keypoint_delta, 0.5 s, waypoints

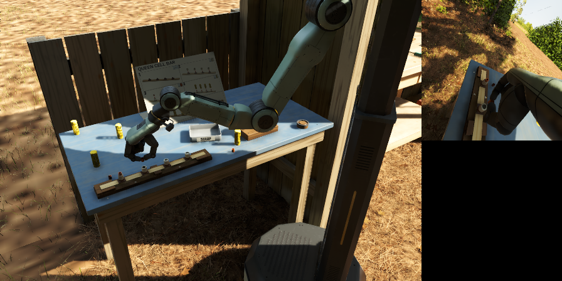R -269 722 1018, 0 100 1, -99 0 -16, 0, tips 22 41 128, 25 67 130, 8 53 78, -14 51 69. Base. Camera 1641, -1 53 85, 100 2 0

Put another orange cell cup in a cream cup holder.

R502515500497500500505500501t500503498i501497498m500500500r500500500 B500500500
